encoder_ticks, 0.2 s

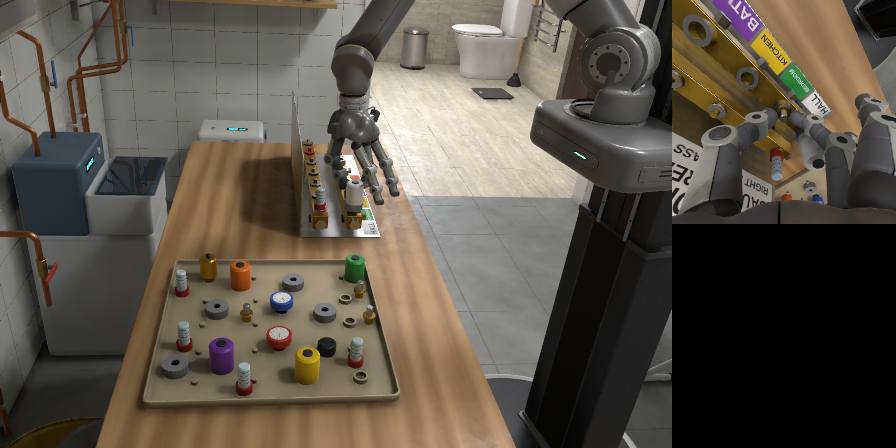R joints 54 44 21 111 -34 38 -151, 455 -287 89, -3 5 -100, -57 82 6, 16, tips 0 -21 176, 30 100 174, 0 18 178, -30 100 174. Torso joints 891. Base. Camera 891 944 677, -28 -84 -47, -96 28 6
2660,2553,2283,3305,1655,2482,326,16,0,-21,176,30,100,174,0,18,178,-30,100,174,891,0,0,2048

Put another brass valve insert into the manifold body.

2668,2535,2292,3310,1659,2498,316,32,0,-29,176,30,117,163,0,27,178,-30,117,163,891,0,0,2048
